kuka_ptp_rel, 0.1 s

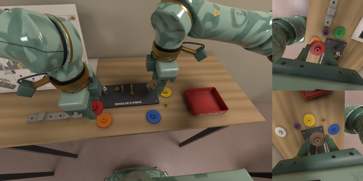R joints 104 32 -79 119 -128 122 135, 434 -99 101, 0 1 -100, -100 0 0, 52. L joints 130 34 -103 135 132 -92 34, 363 110 100, 1 0 -100, 100 1 1, 52. Torso joints 201. Base. Camera 202 -6 402, 57 -5 -82, -9 -100 0

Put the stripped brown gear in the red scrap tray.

R: PTP_REL {A1 0.00, A2 4.82, A3 0.23, A4 2.60, A5 0.63, A6 -0.15, A7 -2.10}
R: GRIP(42.9)
L: GRIP(42.9)
